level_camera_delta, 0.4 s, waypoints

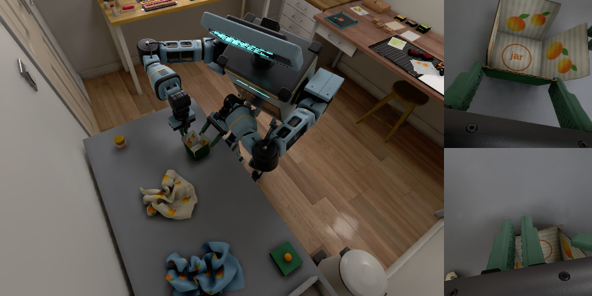R -142 857 642, -2 100 0, 80 1 60, 9. L -31 872 618, -57 67 -47, -62 3 78, 77. Base. Camera 930, 4 84 55, 100 -5 0

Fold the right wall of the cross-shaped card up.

R539524451503494492501 L496502503502503502497 B500500500
